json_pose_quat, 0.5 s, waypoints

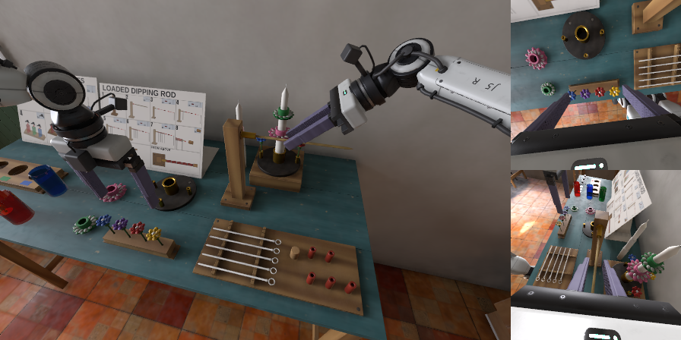R 587 25 257, 0 71 -70, 100 -1 0, 32. L 395 383 170, 0 0 -100, 0 -100 0, 128. Base. Camera 151 18 553, 71 16 -68, 22 -98 0
{"right": {"position": [0.587, 0.025, 0.257], "rotation": [0.271, -0.655, -0.651, -0.272], "gripper": 0.032}, "left": {"position": [0.395, 0.383, 0.170], "rotation": [0.000, -1.000, -0.001, 0.000], "gripper": 0.128}, "base": [0.000, 0.000, 0.000]}

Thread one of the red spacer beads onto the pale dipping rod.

{"right": {"position": [0.548, -0.020, 0.285], "rotation": [0.271, -0.655, -0.651, -0.273]}}
